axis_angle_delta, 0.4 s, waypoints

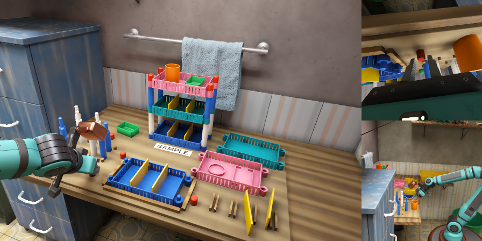R 468 36 44, 62 28 -73, -41 91 0, 30. Camera 111 -514 563, 75 46 -48, 55 -84 5

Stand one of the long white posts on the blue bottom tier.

position: 4.0 3.8 13.1; rotation: -0.41 0.91 0.01 28.3; gripper: 3.3
